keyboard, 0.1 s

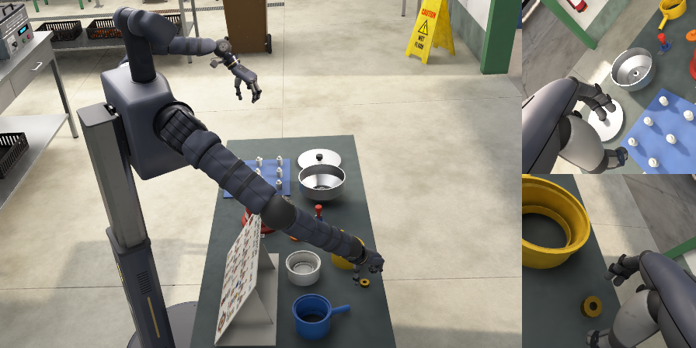R 249 1294 1307, -1 100 0, 73 0 68, 70, tips 15 4 124, 24 89 125, 6 89 125, -10 40 66, -22 39 60. L -128 971 2017, -1 100 -3, -90 0 44, 47, tips 15 -15 124, 24 -78 126, 6 -78 126, -10 -40 66, -21 -39 60. Base. Camera 1336, -4 55 83, 100 7 0

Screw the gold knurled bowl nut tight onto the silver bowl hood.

R> f11 w1 x8 thumb 0 7 0 index 0 -7 0 middle 0 -5 0
